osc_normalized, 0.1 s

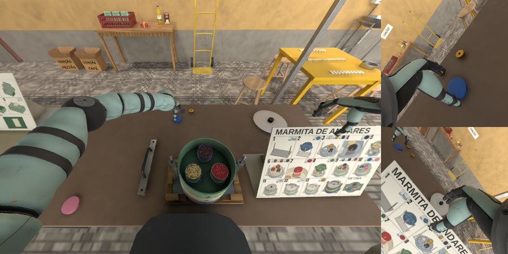R 399 -417 286, -1 1 -100, 99 17 0, 64, tips 13 1 104, 18 78 105, 4 77 105. L 674 78 50, 1 0 -100, -98 17 -1, 74, tips 12 4 105, 18 -83 105, 3 -83 105. Base. Head 0 43. Camera 145 -2 576, 63 0 -77, 0 -100 0

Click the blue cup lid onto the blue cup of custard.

[0.000, 0.000, 0.000, 0.000, 0.000, 0.000, -0.58, 0.000, 0.000, 0.000, 0.000, 0.000, 0.000, 0.000, 0.000, 0.000, -0.001, 0.005, -0.030, 0.000, 0.000, 0.000, -0.75, 0.000, 0.022, -0.006, 0.006, -0.016, -0.006, 0.000, 0.000, 0.000, 0.000, 0.000, 0.000, 0.000, 0.000]
